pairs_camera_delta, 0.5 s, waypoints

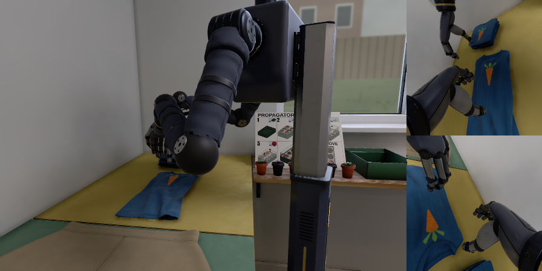R -186 39 1104, 2 98 18, -88 10 -47, 76, tips 15 1 124, 21 92 126, 4 92 125, -12 93 122, -28 94 107. L -135 79 920, 2 98 17, 33 16 -93, 76, tips 15 -1 124, 21 -92 125, 4 -92 125, -13 -92 122, -27 -92 108. Base. Camera 1183, -2 -98 -17

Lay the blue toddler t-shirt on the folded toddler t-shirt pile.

R: position x=-29 y=+61 z=-93 rotation rx=-0.9 ry=-33.7 rz=-6.2 grip=-1 thumb thumb_x=+0 thumb_y=+1 thumb_z=+0 index index_x=+0 index_y=-1 index_z=+0 middle middle_x=+0 middle_y=-1 middle_z=+0 ring ring_x=+0 ring_y=+0 ring_z=+0 little little_x=+0 little_y=+0 little_z=+0 | L: position x=+44 y=+47 z=+17 rotation rx=+0.6 ry=+22.4 rz=+3.9 grip=+1 thumb thumb_x=+0 thumb_y=-1 thumb_z=+0 index index_x=+0 index_y=+0 index_z=+0 middle middle_x=+0 middle_y=+0 middle_z=+0 ring ring_x=+0 ring_y=+0 ring_z=+0 little little_x=+0 little_y=-2 little_z=+0 | base forward=+0 left=+0 turn_left=+0.0
